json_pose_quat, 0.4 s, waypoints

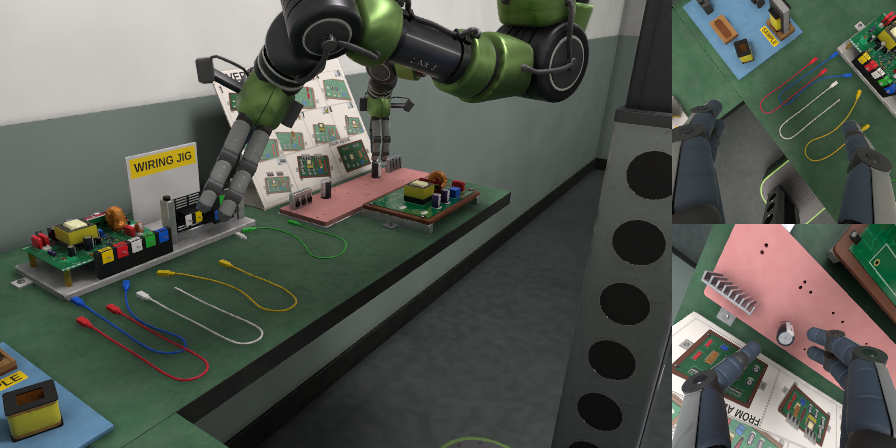R 524 -228 78, 0 -1 -100, -70 72 0, 51, tips 0 -35 145, 12 33 146, -12 33 146. L 283 489 214, 30 40 -87, 73 -68 -6, 126, tips 0 75 145, 12 -74 147, -12 -74 147. Base. Camera -206 908 418, 56 -74 -37, -80 -60 1
{"right": {"position": [0.524, -0.228, 0.078], "rotation": [0.003, 0.375, -0.927, 0.002], "gripper": 0.051, "thumb": [0.000, -0.035, 0.145], "index": [0.012, 0.033, 0.146], "middle": [-0.012, 0.033, 0.146]}, "left": {"position": [0.283, 0.489, 0.214], "rotation": [0.130, -0.888, -0.381, -0.224], "gripper": 0.126, "thumb": [0.000, 0.075, 0.145], "index": [0.012, -0.074, 0.147], "middle": [-0.012, -0.074, 0.147]}, "base": [0.000, 0.000, 0.000]}

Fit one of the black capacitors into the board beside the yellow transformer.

{"right": {"position": [0.524, -0.227, 0.075], "rotation": [0.001, 0.382, -0.924, 0.002], "gripper": 0.050, "thumb": [0.000, -0.033, 0.145], "index": [0.012, 0.031, 0.146], "middle": [-0.012, 0.031, 0.146]}, "left": {"position": [0.282, 0.489, 0.214]}}
